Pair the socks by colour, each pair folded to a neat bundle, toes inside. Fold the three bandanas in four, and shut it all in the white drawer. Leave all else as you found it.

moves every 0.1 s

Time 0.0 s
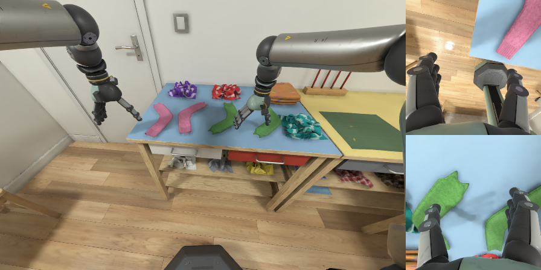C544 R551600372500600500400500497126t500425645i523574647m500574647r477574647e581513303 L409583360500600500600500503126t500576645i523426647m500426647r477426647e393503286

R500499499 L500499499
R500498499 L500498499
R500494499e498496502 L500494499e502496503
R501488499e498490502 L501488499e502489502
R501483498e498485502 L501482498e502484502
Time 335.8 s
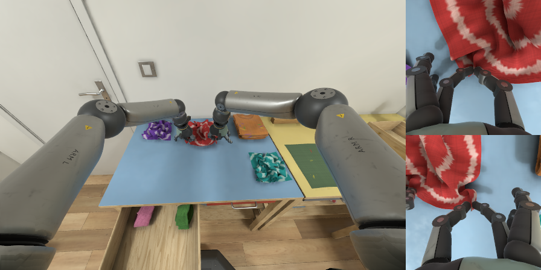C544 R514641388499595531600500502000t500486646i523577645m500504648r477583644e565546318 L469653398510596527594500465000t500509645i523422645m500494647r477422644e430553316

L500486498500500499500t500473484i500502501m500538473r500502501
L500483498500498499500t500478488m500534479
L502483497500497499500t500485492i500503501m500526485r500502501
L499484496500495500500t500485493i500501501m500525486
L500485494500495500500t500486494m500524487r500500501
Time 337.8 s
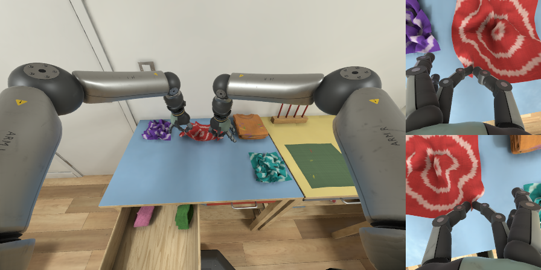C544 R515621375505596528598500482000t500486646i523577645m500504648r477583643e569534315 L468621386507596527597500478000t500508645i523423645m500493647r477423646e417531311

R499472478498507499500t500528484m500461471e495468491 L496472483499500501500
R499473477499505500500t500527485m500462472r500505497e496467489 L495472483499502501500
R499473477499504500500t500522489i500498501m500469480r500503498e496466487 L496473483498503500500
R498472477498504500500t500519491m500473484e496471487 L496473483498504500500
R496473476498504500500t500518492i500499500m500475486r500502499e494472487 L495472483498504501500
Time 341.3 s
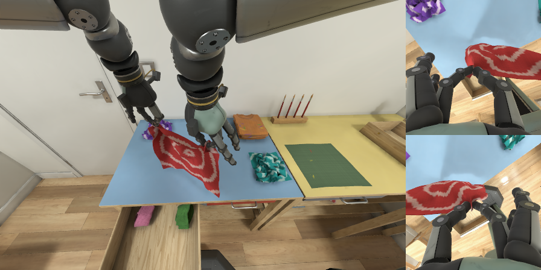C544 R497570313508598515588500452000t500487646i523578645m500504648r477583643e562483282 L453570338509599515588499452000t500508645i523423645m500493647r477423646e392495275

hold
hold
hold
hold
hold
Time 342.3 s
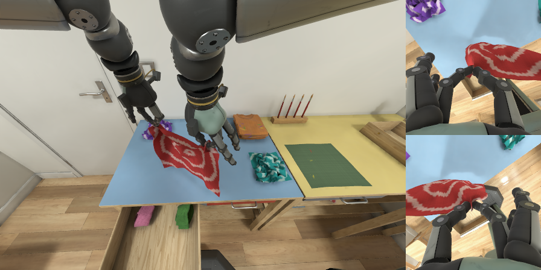C544 R497570313508598515588500452000t500487646i523578645m500504648r477583643e562483282 L453570338509599515588499452000t500508645i523423645m500493647r477423646e392494275

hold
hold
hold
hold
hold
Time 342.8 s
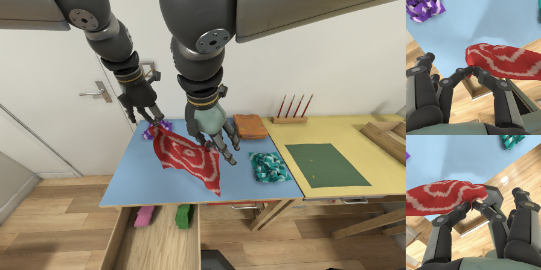C544 R497570313508598515588500452000t500487646i523578645m500504648r477583643e562483282 L453570338509599515588499452000t500508645i523423645m500493647r477423646e392494275

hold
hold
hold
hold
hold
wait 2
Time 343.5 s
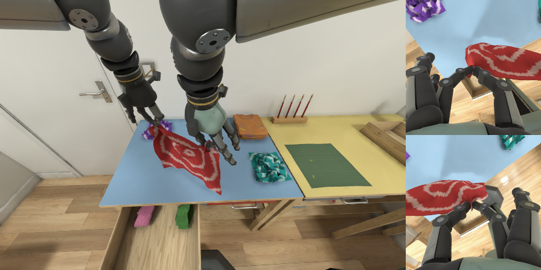C544 R497570313508598515588500452000t500487646i523578645m500504648r477583643e562483282 L453570338509599515588499452000t500508645i523423645m500493647r477423646e392494275

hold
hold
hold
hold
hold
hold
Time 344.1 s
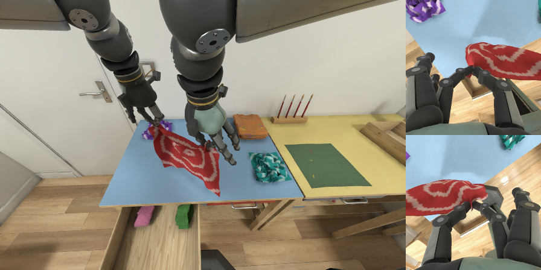C544 R497570313508598515588500452000t500487646i523578645m500504648r477583643e562483282 L453570338509599515588499452000t500508645i523423645m500493647r477423646e392494275

R503504502 L503504502
R506509507 L505509507
R509514512 L507514512
R512518516 L509518515
R513519517 L510519517501500500500
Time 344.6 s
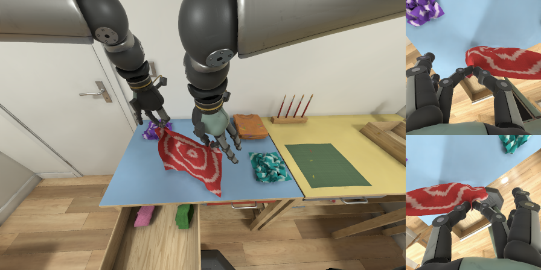C544 R501578320509598515588500452000t500487646i523578645m500504648r477583643e564486285 L456578344508599515588500452000t500508645i523423645m500493647r477423646e395497281

R512518516500500500500 L511518517
R511517516 L511517517
R511517517 L511517517501500500500
R512517518 L511517518
R512517519501500499500 L511517519
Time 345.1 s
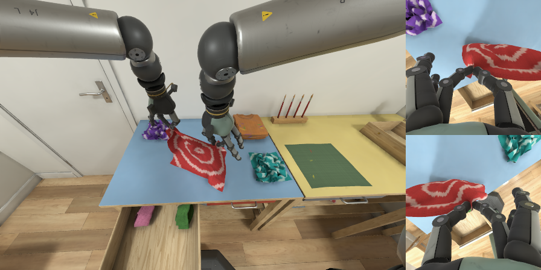C544 R507588330509598515588500452000t500487646i523578645m500504648r477583643e567492291 L462588355508598515588500452000t500508645i523423645m500493647r477423646e402501290

R512516519e500508508 L512516520
R511516519e501508508 L511516519
R511516519 L511516518501500499500
R511516519501500500500 L512516519
R511516519 L511516519
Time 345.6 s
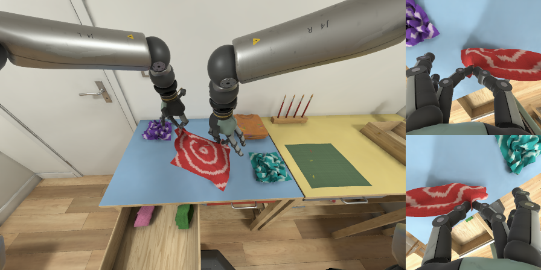C544 R513597341510598516588499452000t500487646i523578645m500504648r477583643e568497296 L468597366509598516588500452000t500508645i523423645m500493647r477423646e411507298

R511516519 L512516518501500500500
R511516518501500500500 L512516518
R511516518 L511516518
R511517518 L511517519501500499500
R510517518 L511517519
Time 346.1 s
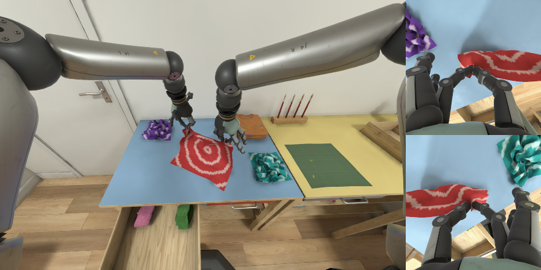C544 R519607352510598516588500452000t500487646i523578645m500504648r477583643e569504301 L474607377509598516588500452000t500508645i523423645m500493647r477423646e421515305

R510517519501500500500 L510517519
R511517519 L511517518502500500500
R510517518e503521512 L511517518
R510516517501500499500e503523513 L510517518
R511517518e504525513 L510517518
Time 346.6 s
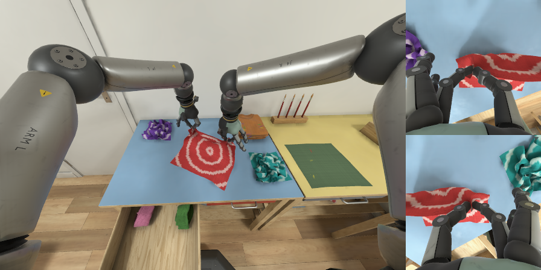C544 R525617363510598517588499452000t500487646i523578645m500504648r477583643e570513307 L480617388509598518588500452000t500508645i523423645m500493647r477423646e433524311

R510516518501500500500e503523511 L510517517
R508513514 L508513513
R505509509 L505508509501500499500
R502504503 L502504504
R500500500
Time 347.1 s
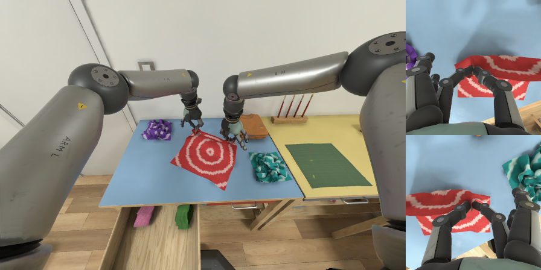C544 R528622368510598518588500452000t500487646i523578645m500504648r477583643e571520310 L483622394510598518588500452000t500508645i523423645m500493647r477423646e441532313

hold
hold
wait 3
R498498498 L498499498
hold
R499499499
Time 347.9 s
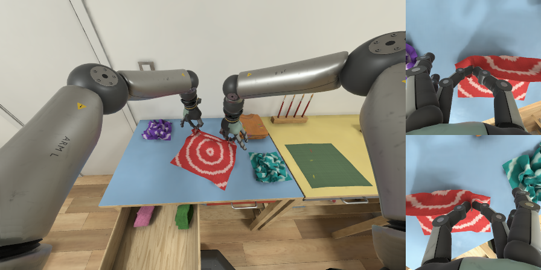C544 R528622368510598518588500452000t500487646i523578645m500504648r477583643e571520310 L483622394510598519588500452000t500508645i523423645m500493647r477423646e441532313

L499499498
hold
hold
hold
R498496494 L498497493
R496494488 L496494488499500501500
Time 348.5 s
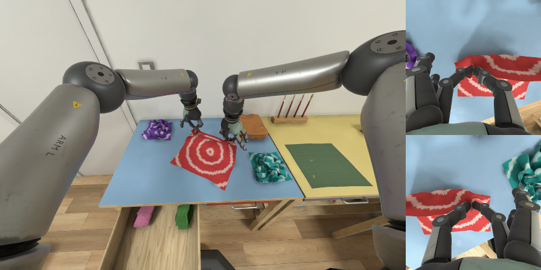C544 R527622367510598518588500452000t500487646i523578645m500504648r477583643e571519309 L482622392510598518588500452000t500508645i523423645m500493647r477423646e440531313

R494493482499500501500 L493491483
R493493478498500501500 L491492479498500501500
R492495477498500501500 L490495477497500501500
R491499477 L489499478
R491504478499500501500 L488504479499500501500
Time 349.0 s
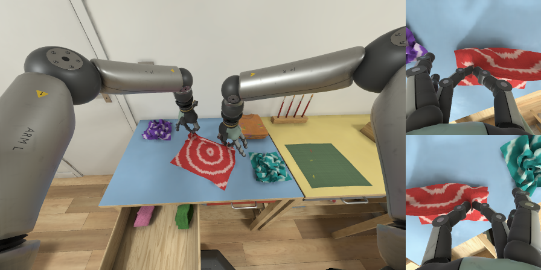C544 R523620356508598516588500452000t500486646i523578645m500504648r477583643e574517308 L477620381508599515588500452000t500508645i523423645m500493647r477423646e430525311

R490507479498500501500 L488507479499500501500
R491510479 L488509480498500500500
R490513479499500500500 L488511480498500500500
R490514479499500501500 L487513480
R491513480498500501500 L487514481499500501500
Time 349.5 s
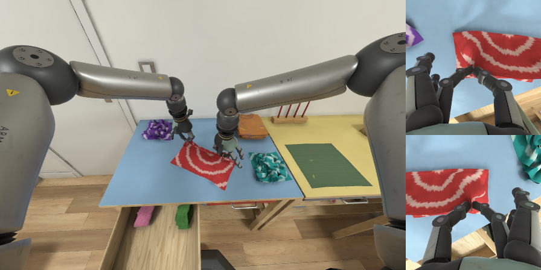C544 R518627345507599513588500452000t500486646i523578645m500504648r477583643e573520309 L471626371507599513588500452000t500508645i523423645m500493647r477423646e420524309

R492514481 L488514482
R492514482499500500500t500521490m500470482 L489513483499500501500t500482491m500529483r500499499
R492515482499500501500t500524487m500466477 L489515483498500501500t500480489m500533479
R493516482498500501500t500527485m500463473e494508505 L490515484498500501500t500477487m500536475
R494517483t500530483m500460469 L490516485t500474484m500540470
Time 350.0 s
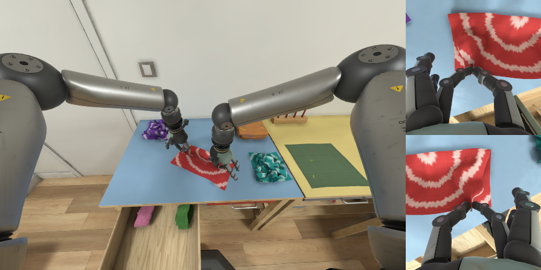C544 R513635336505599510588500452000t500486646i523578645m500504648r477583643e571524312 L466635362506599510588500452000t500508644i523423645m500494647r477422645e413527309

R495518484499500500500t500532480m500457464 L490517486499500501500t500472482m500543466
R495518484499500500500t500533479m500455462 L490518487t500471481m500544464
R495518486498500501500 L491517488499500501500e491516502
R497516488 L492515490e492516502
R499511492 L495511494499500501500
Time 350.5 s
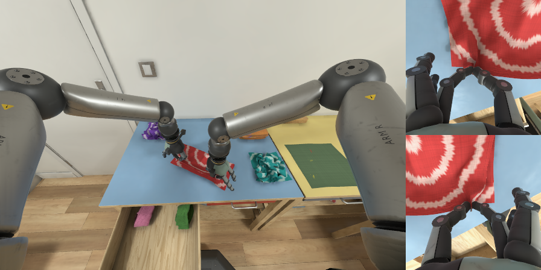C544 R510645329504600508588501452000t500486646i523578645m500503647r477583643e568531315 L462645355505600508588499452000t500508644i523423645m500495647r477422645e408533309

R500506495 L496505497
hold
hold
hold
R504501496 L501499499
R504503494499500499500 L503500497
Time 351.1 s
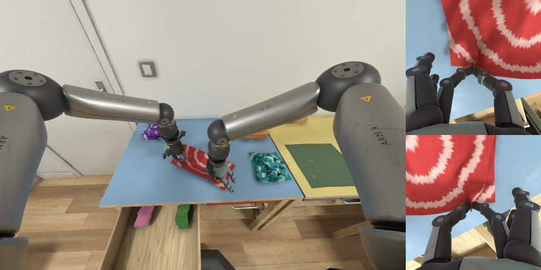C544 R510646328504600508588501452000t500486646i523578645m500503647r477583643e567532315 L462646354505600507588499452000t500508644i523423645m500495647r477422645e408534310

R504505494 L504501495
R503507495499499499500 L503502495501500501500
R501508498 L499502499
R498509501500500500500 L495501502
R495509502 L493502504
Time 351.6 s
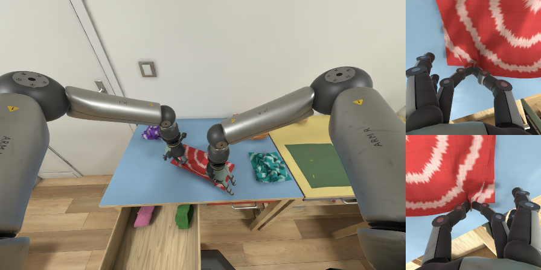C544 R509650327504600507588500452000t500486646i523578645m500503647r477583643e566535316 L462647353504600508588500452000t500507644i523423645m500495647r477422645e408534310

R495509502 L493503504
R498506502 L495503502
R500503500 L498504501
R501502499 L500507500
R502501499 L501509499
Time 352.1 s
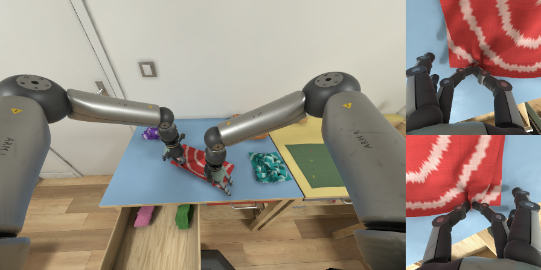C544 R507653328504600507588500452000t500486646i523578645m500503647r477583643e564537317 L461650354504600508588500452000t500507644i523423645m500495647r477422645e408537310

L501508500
L501505500
R502500499 L501502499
hold
L500500499
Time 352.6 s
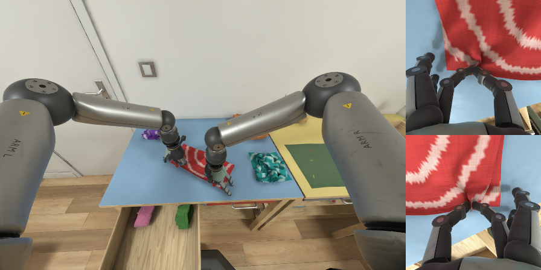C544 R508653328504600507588500452000t500486646i523578645m500503647r477583643e564537317 L461653354504600508588501452000t500507644i523423645m500495647r477422645e409538311

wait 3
Rt500533480m500456463r500507495 Lm500542466
R502499499t500522487i500507497m500469477 L499499500t500483489i500493497m500530478r500494497
R503499498t500500496i500515491m500500494r500514490 L498500501t500505498i500486492m500501495r500487493
R503500498t500484499i500523485m500524499r500519486 L497500501t500522501i500480487m500478500r500482489
R503500498t500481500m500528500 L497500500t500525501m500474500r500485491
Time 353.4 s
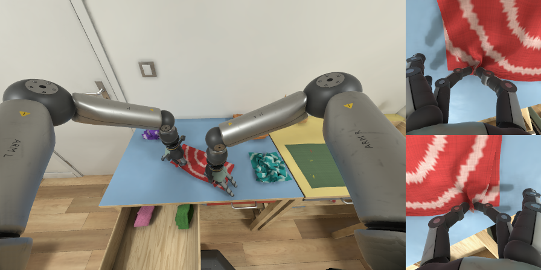C544 R509654327505600507588499452016t500480644i523596635m500514645r477595635e565537317 L460653354504600508588501452015t500518644i523407636m500485646r477408637e409538311

R503499497t500482501i500511491m500526502 L498499500t500522501i500490493m500476501r500490493
R503499497t500491501m500511501r500504496 L498499500t500510500m500490500r500492494
R503499498t500497500r500503497 L498499501t500503500i500497498
R502499498i500502498m500499500 L498500501i500497498
R502500498i500502498r500503498 L498500500t500499500m500501500
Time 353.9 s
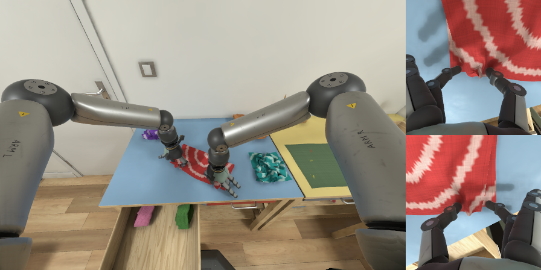C544 R510653326505600507588499452045t500468645i523599633m500531647r477600631e566537317 L459654355504600508588501452045t500533645i523398630m500469646r477397629e408539311

R503500498 L498500500i500499499
R503500498r500502498 L498500500
R503500498i500502498 L498500501
R503500497i500505495 L497500501i500497497
R503500497 L497500501
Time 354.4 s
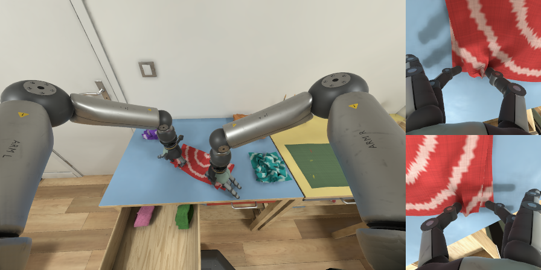C544 R512654325505600507588499452045t500468645i523597634m500530646r477602629e567537316 L457654356504600508588501452044t500532645i523400632m500470646r477397629e407539311

R503501498 L498500500
R503501498 L498501500
R503500498 L498501500
R503500498t500501500 L497500501499500500500
hold
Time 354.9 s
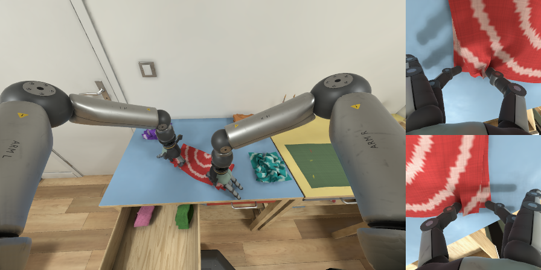C544 R513654325504600507588500452045t500467645i523598633m500530646r477602629e569537316 L456654357504600507588500452045t500533645i523399631m500470646r477397629e407539311

Lt500497500i500498498m500504500
Lt500494499i500501500m500509499r500503502
Rt500502500 Lt500492499i500505504m500511498r500507506
Li500506505m500507499
Lr500506505
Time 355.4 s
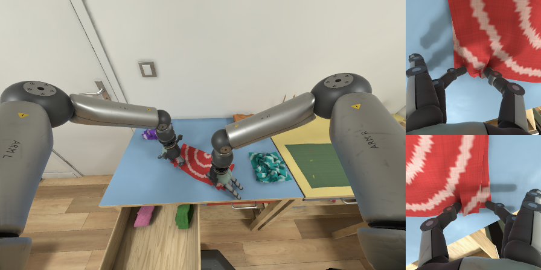C544 R513654325504600507588500452045t500467645i523598633m500530646r477602629e569537316 L456654357504600507588500452031t500529645i523407637m500480645r477403634e407539311

Rt500503500 Lt500502501i500494495m500490502r500495496
Lt500503501
Lt500504500m500492501
Rt500503500 Lm500496500
Rt500503500 Li500496497
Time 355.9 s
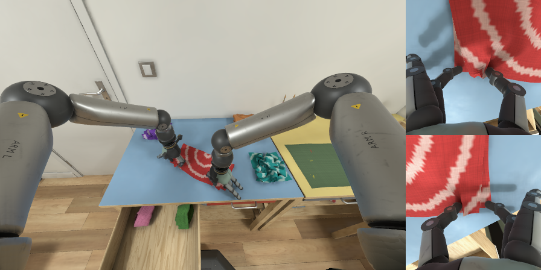C544 R513654325504600507588500452044t500468645i523598633m500530646r477602629e569537316 L456654357504600507588500452044t500533645i523403634m500471646r477399630e407539311

Rt500503500
R501500498 L500499499i500496496
R503499497500501500500 L498498500501499500500i500496497
R506498496 L496497502t500499500
R509499495 L493498504
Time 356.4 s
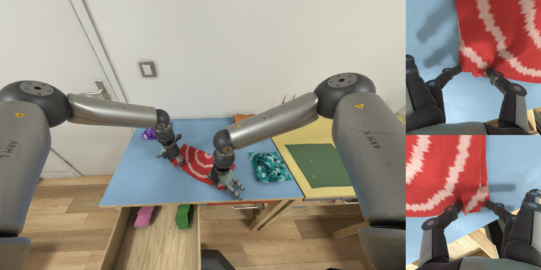C544 R515654324504600507588500452043t500469645i523598633m500530646r477602629e570537316 L455654358504600508588500453046t500534645i523398629m500470646r477399630e406539310

R511499494 L490499505t500498500
R513499493t500501499 L489499506
R513500493t500500499 L489499507t500498500
R514499493t500499500 L488499507
R515499493i500502498 L487500507
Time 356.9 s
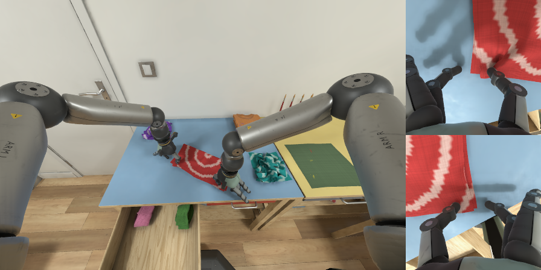C544 R521654321504600508588500452049t500463646i523598633m500530646r477602629e577537314 L449654361505600508588500452050t500538646i523398629m500470646r477399630e404539309

R515500492500500500500 L486499508t500494499
R515500492t500509499e515506496 L485499508t500490499
R516501492t500514498i500503498e516509496 L485499508t500484498
R513500493t500514498e515508496 L489499506t500486498
R509498496t500504499i500504497e511504496 L493498504t500496499
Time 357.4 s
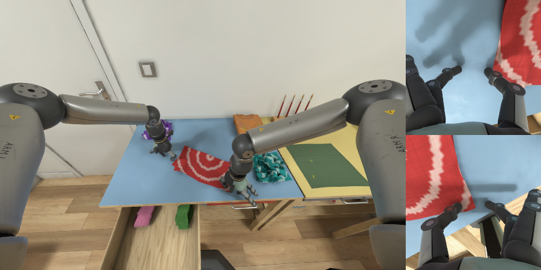C544 R528654318504600508588500452043t500470644i523599633m500530646r477602629e585539312 L443654365504600508588500453042t500529644i523398629m500470646r477399630e402540309

R506496496i500505496 L494495503t500501500
R506492496t500498500 L494492502
R505488497 L495488502
R505485498 L496485502
R504485498 L497484502
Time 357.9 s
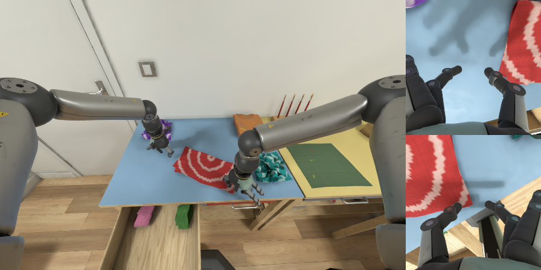C544 R531648317504600508588500452044t500468644i523603629m500530646r477602629e589536309 L440648367504600508588500453043t500531644i523398629m500470646r477399630e401537308

R503487498 L498487500
R502491498 L499491500
hold
L500498499
hold
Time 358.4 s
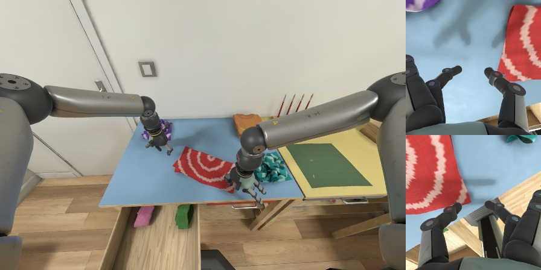C544 R532645316504600507588500452044t500468644i523603629m500530646r477602629e591534307 L440645368504600508588500453043t500531644i523398629m500470646r477399630e401534307

R500499499
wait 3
L501499500
hold
hold
L502499498500497500500t500502500m500499500
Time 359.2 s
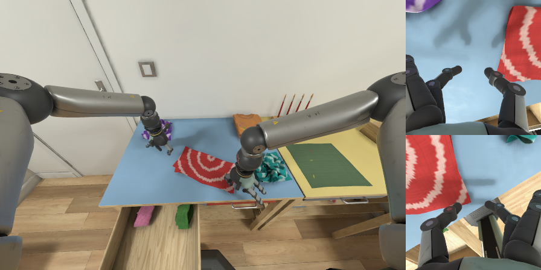C544 R532645316504600507588500452044t500468644i523603629m500530646r477602629e591533308 L440645368504600508588500453043t500531644i523398629m500470646r477399630e401534307

L504497497500493500500t500505500m500496500
L506496497499488500500t500509500m500492500
L507496497498485500500t500511500m500490500
L508496496498484500500m500492500
L509496496498483500500
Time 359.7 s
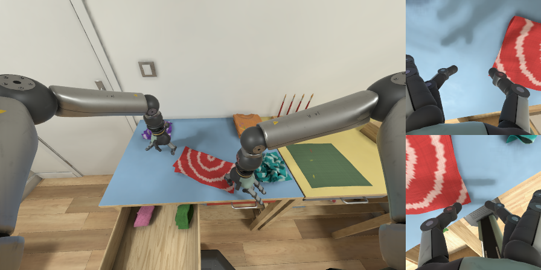C544 R532645316504600507588500452044t500468644i523603629m500530646r477602629e591533308 L443643367502600506597499474062t500541644i523398629m500461646r477399630e402535308

L508497496498484500500
L508498497498484500500
L508498497499484500500
L508498497498484500500
L508498497498484500500
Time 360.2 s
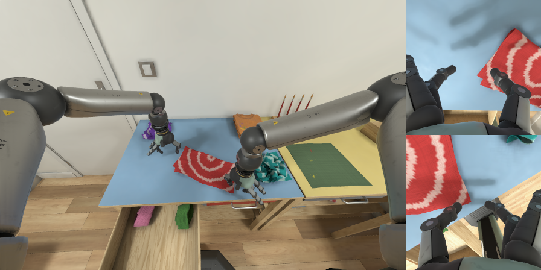C544 R532645316504600507588500452044t500468644i523603629m500530646r477602629e591533308 L448642365501600503600499505066t500543644i523398629m500459646r477399630e405537310

L507499496498483501500
L508499497498484500500
L508499497498484500500
L508499497499484500500
L508500497500483500500
